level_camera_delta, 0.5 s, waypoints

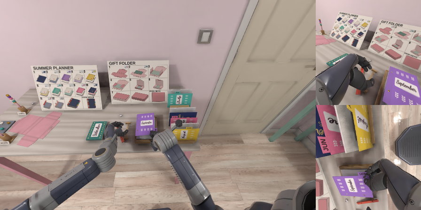R -30 594 383, -57 38 73, 43 89 -13, 0, tips 16 41 123, 26 53 126, 4 50 125, -10 43 56, -22 42 51. L -187 582 405, 43 65 63, 75 13 -65, 29, tips 15 -25 124, 24 -69 125, 6 -69 125, -10 -40 66, -21 -39 59. Base. Camera 665, 0 70 71, 100 0 0

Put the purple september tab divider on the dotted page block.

R502502500500500500500t498525488i493484493m500486492r499500500l500500500 L500501501499500501500t500500500i500500500m500500500r500500500l500500499 B500500500
